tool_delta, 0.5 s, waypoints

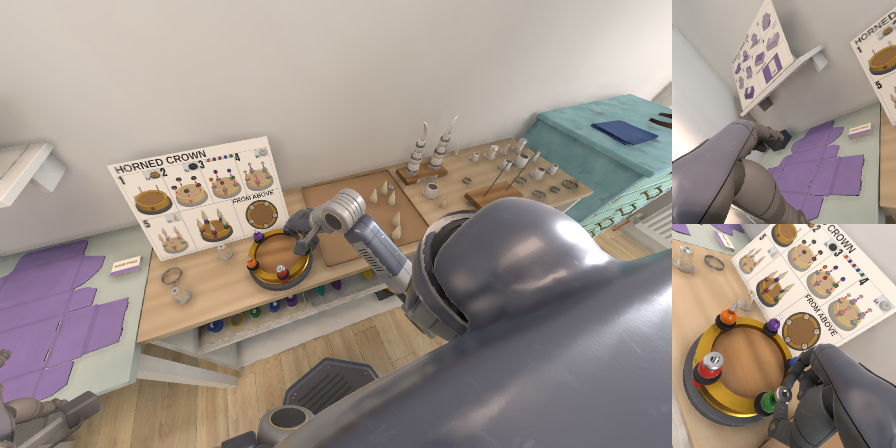R -92 530 353, -4 100 2, -80 -4 60, 7, tips 18 31 107, 18 62 108, 7 44 64, -10 42 58, -22 41 52. L -485 432 22, -46 83 33, 67 56 -49, 96, tips 15 12 123, 21 -106 124, 4 -106 125, -13 -107 122, -28 -104 102. Base. Head -37 52. Camera 634, 0 78 62, 100 0 0

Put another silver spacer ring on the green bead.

R499500503500500500493t500503498i501496498m500500500r500500500l501500500 L500500500 B500500500
